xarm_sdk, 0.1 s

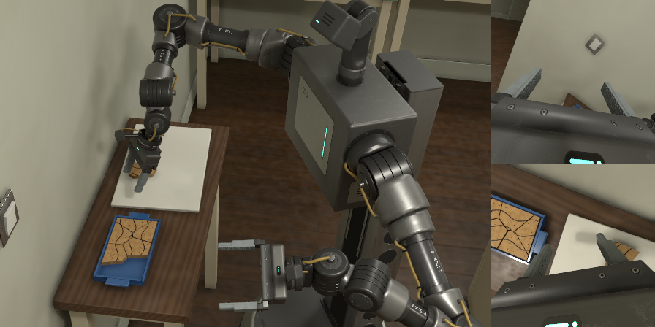R 566 -235 85, 40 6 -91, 18 -98 2, 81. L 478 386 336, 96 -28 -7, -22 -88 43, 110. Camera 734 1175 1325, -26 -72 -64, -95 31 4
right.set_servo_cartesian([565.8, -234.7, 84.7, 178.8, -23.8, 10.8])
right.set_gripper_position(626)
left.set_servo_cartesian([478.4, 386.3, 336.3, 99.2, -64.5, 65.4])
left.set_gripper_position(850)

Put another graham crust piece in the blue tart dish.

right.set_servo_cartesian([537.9, -302.5, 82.6, 180.4, -23.1, -6.3])
left.set_servo_cartesian([478.4, 385.9, 335.7, 99.3, -64.5, 65.3])
